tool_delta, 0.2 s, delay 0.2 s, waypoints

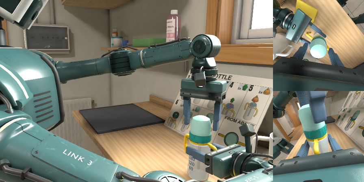R 179 279 573, -50 9 86, 86 -1 50, 59. L 180 203 574, 0 100 -1, -81 0 59, 70. Base. Camera 1244, 0 19 98, 100 0 0

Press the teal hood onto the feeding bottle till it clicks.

R499501497500501499523 L472531452500499500500 B499500500
